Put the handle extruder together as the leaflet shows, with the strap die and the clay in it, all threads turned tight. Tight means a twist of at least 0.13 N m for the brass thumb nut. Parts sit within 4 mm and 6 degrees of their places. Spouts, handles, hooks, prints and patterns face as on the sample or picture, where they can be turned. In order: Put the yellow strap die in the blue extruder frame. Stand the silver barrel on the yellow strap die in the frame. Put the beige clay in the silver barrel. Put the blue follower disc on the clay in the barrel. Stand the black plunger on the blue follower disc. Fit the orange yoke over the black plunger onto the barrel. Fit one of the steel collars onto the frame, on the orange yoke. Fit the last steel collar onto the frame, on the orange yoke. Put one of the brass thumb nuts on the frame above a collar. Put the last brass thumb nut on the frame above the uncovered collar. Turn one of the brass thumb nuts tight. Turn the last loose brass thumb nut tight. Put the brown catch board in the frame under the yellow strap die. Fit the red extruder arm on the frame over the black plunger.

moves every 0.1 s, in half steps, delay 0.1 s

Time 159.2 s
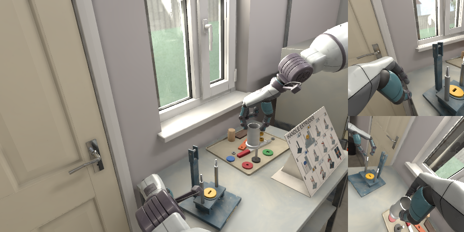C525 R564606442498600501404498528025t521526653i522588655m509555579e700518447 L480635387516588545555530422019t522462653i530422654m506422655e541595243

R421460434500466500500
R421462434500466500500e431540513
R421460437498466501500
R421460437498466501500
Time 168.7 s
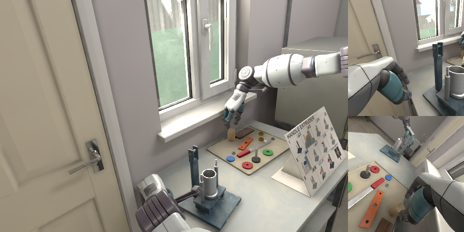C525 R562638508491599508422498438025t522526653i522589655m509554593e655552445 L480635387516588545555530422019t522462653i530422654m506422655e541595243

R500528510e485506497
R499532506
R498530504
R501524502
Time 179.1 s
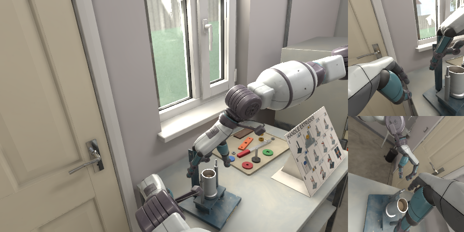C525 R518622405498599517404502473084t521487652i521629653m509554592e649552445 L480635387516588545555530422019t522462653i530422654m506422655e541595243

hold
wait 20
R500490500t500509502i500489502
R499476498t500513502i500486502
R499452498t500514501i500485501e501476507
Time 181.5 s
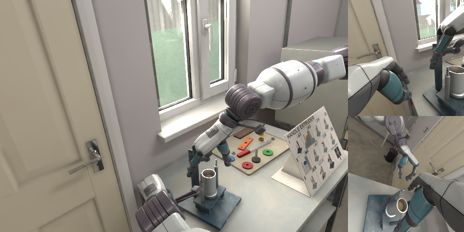C525 R518619405498599517404502473073t521494653i521620654m509554592e649551445 L480635387516588545555530422019t522462653i530422654m506422655e541595243

R500434500t500512500i500489500
R498420501t500510500i500489500
R501416502499500498500t500510500i500489496
R503412508t500509496i501489490
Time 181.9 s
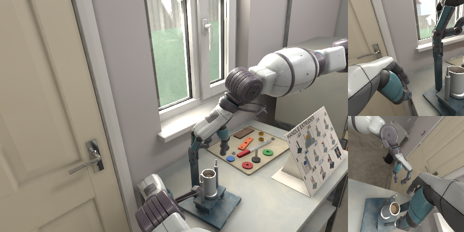C525 R518601405498599517404502473048t521509653i522602652m509554592e649545447 L480635387517588545555530422019t522462653i530422654m506422655e541595243

R508418517499502498500t501510489i502490485
R521452540497514500500t502510485i503492485
R533490566497530500500t502507487i502497492e549476511
R541530579496540501500t501505490i501497496
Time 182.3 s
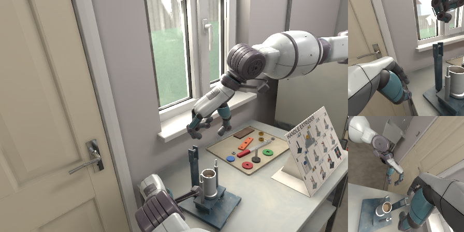C525 R522593413500599515401502483032t524521639i524592636m509554592e655539449 L480635387517588545555530422019t522462653i530422654m506422655e541595243

R538552579496544501500t501504495i500501500
R539568576496546501500t500502500i500498500
R536568573496548501500t500500499i500498500
R539568573498548501500t500502498
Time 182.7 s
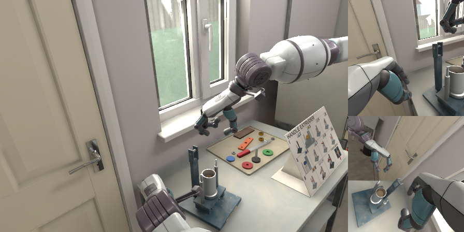C525 R530605429503599511402501518028t524524635i525591636m509554592e665540449 L480635387516588545555530422019t522462653i530422654m506422655e541595243

R539566573498548501500i500499499
R539566573497548502500t500500499
R537566575497546502500t500501500i500499500e517502499
R539568573500546503500i500499500e514504499
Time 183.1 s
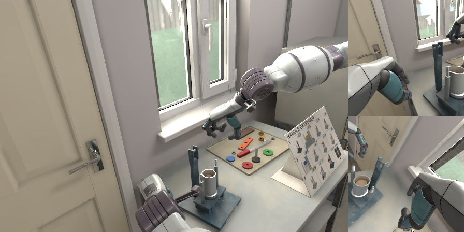C525 R540621447505600506416501554025t524526633i525589635m509554592e671541449 L480635387516588545555530422019t522462653i530422654m506422655e541595243

R537566575500548503500i500500501
R539568573500548503500i500501500
R538568572500546503500
R533570563500542503500
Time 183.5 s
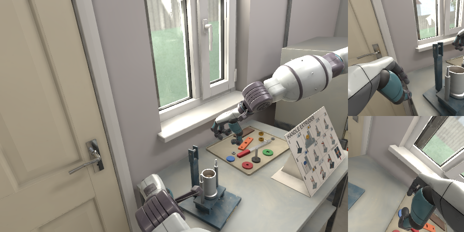C525 R547634461504600503437500578025t524527633i525590635m509554592e672545448 L480635387516588545555530422019t522462653i530422654m506422655e541595243

R529574551500536503500
R517576532501522502500
R511570517
R504550505
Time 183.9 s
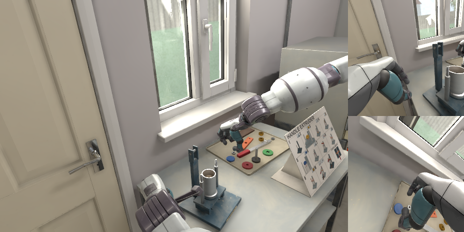C525 R551651469503600503451499587025t524527633i525590635m509554592e671551446 L480635387516588545555530422019t522462653i530422654m506422655e541595243

R501530502
R499514498
R500508497
Re497494502
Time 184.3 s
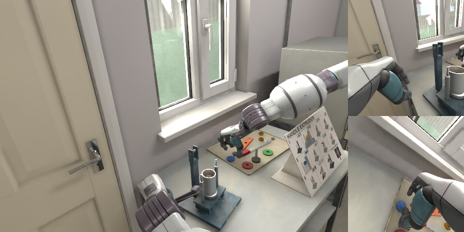C525 R551654469503600503451499587025t524527633i525590635m509554592e670554445 L480635387516588545555530422019t522462653i530422654m506422655e541595243

hold
R498498501
hold
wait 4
R500506500
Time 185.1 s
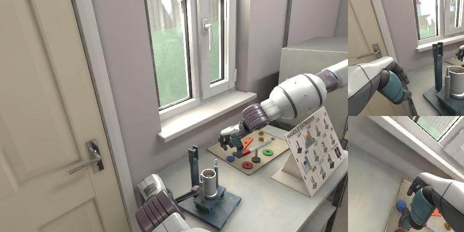C525 R551654469503600503451499587025t524527633i525590635m509554592e669553446 L480635387516588545555530422019t522462653i530422654m506422655e541595243

R500512500
R498522501500502500500
R498530501501502502500
R500536500
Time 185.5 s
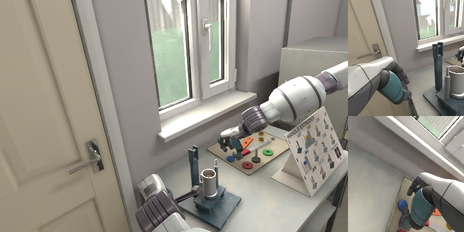C525 R551658469503600503452499588025t524527633i525590635m509554592e668555445 L480635387516588545555530422019t522462653i530422654m506422655e541595243

R501536502
R500526500
R499516498
hold
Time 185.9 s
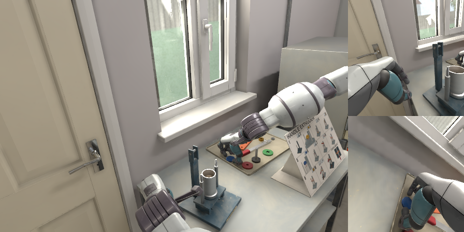C525 R551663469502600504452498588025t524527633i525590634m509554592e667558444 L480635387516588545555530422019t522462653i530422654m506422655e541595243

Ri500500501
Rt500502500i500499501
Rt500505500i500496501
hold
Ri500496500
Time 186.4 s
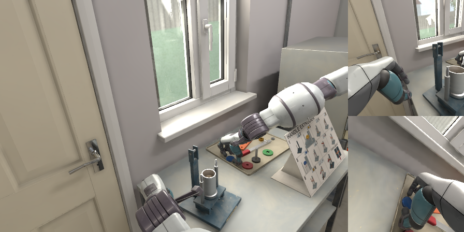C525 R551663469502600504452498588021t524530633i525588635m509554592e667558444 L480635387516588545555530422019t522462653i530422654m506422655e541595243

Rt500502500i500496500
Rt500498500i500499500
Rt500500499i500498500m500500498
Rm500499496
Rt500503500i500497500
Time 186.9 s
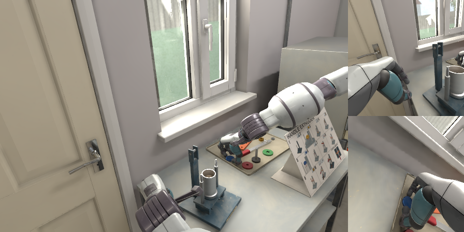C525 R551663469502600504452498588019t524531632i525585634m509553590e667558444 L480635387516588545555530422019t522462653i530422654m506422655e541595243

Rt501503500m500500496
Rm500500496
Ri500497500m500500496
Rm500500496
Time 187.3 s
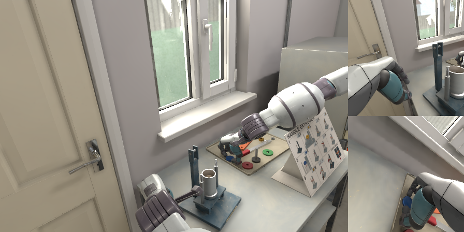C525 R551663469502600504452498588018t524531633i525585634m509553585e667558444 L480635387516588545555530422019t522462653i530422654m506422655e541595243

hold
Rm500501498
R502504499
R502502499
R503500500
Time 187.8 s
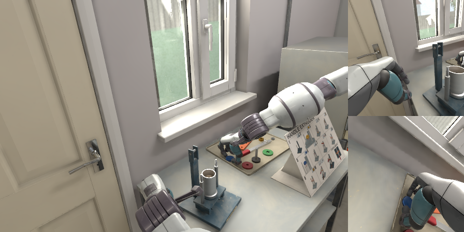C525 R551663469502600504452498588018t525531633i525585635m509554582e667558444 L480635387516588545555530422019t522462653i530422654m506422655e541595243

R503498500
R503496500t500503499i501496499m500501499
R500488500
R499476498
